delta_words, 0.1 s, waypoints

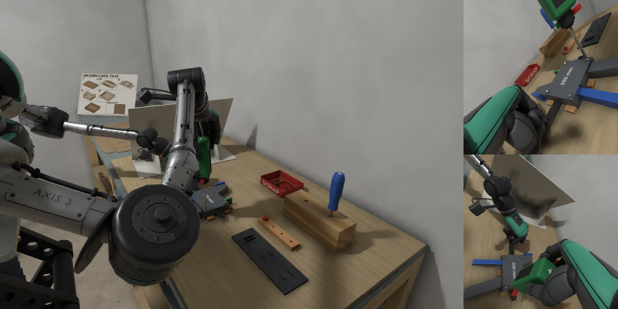R -83 275 663, 8 100 2, 6 -2 100, 35, tips 22 22 124, 21 73 126, 3 72 126, -13 63 120, -27 66 109. L -131 467 818, 27 96 -2, -96 28 10, 0, tips 21 -44 80, 17 -50 125, 7 -43 74, -10 -40 66, -23 -38 59. Base. Camera 508, 0 40 92, 100 0 0

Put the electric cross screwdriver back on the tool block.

R up 7 ccw 2 close 14t505534487i499477494m500486495r501499499l500501500 L left 2 down 7 ccw 1 tipleft 1t500500501i499493501m500500500r500500500l500500500 B500500500
